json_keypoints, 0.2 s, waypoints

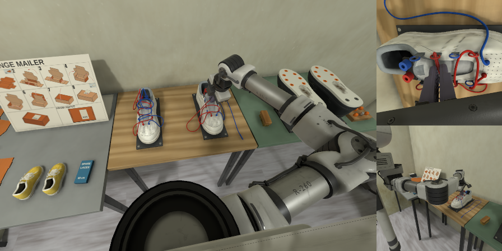R 739 -204 114, 36 7 -93, -91 -18 -36, 4. Base. Head -9 54. Camera 243 -12 618, 59 -10 -80, -16 -99 0
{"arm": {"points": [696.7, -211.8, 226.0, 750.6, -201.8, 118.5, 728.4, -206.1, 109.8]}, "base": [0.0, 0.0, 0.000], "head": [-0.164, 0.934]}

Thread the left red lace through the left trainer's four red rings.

{"arm": {"points": [698.2, -210.5, 225.0, 758.7, -211.0, 120.0, 727.2, -216.1, 107.5]}}
